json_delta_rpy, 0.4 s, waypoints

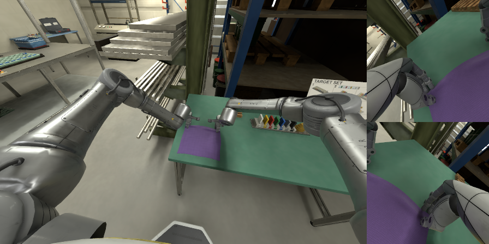R 740 -115 17, 0 0 -100, 100 -2 0, 14, tips 15 31 135, 26 60 136, 7 63 136, -11 43 71. L 746 88 17, 0 0 -100, -100 3 0, 13, tips 15 -31 135, 26 -60 136, 7 -60 136, -11 -43 71. Base. Head 10 44. Camera 134 14 639, 71 13 -70, 18 -98 0

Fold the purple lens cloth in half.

{"right": {"position": {"x": 1.0, "y": 0.7, "z": -4.4}, "rotation": {"roll": 0.0, "pitch": -0.2, "yaw": 0.0}, "grip": 0.00, "thumb": {"thumb_x": 0.9, "thumb_y": 3.7, "thumb_z": -0.9}, "index": {"index_x": 0.2, "index_y": -8.4, "index_z": -0.7}, "middle": {"middle_x": 0.1, "middle_y": -9.2, "middle_z": -0.2}, "ring": {"ring_x": 0.0, "ring_y": 0.2, "ring_z": 0.6}}, "left": {"position": {"x": 0.7, "y": 0.4, "z": -5.8}, "rotation": {"roll": 0.0, "pitch": -0.3, "yaw": 0.0}, "grip": 0.00, "thumb": {"thumb_x": 0.5, "thumb_y": -3.9, "thumb_z": -0.6}, "index": {"index_x": 0.1, "index_y": 7.7, "index_z": -0.3}, "middle": {"middle_x": 0.1, "middle_y": 6.3, "middle_z": -0.3}, "ring": {"ring_x": 0.0, "ring_y": 0.8, "ring_z": 0.1}}, "base": {"forward": 0.1, "left": 0.1, "turn_left": 0.0}, "head": {"pan": 0.0, "tilt": 0.2}}
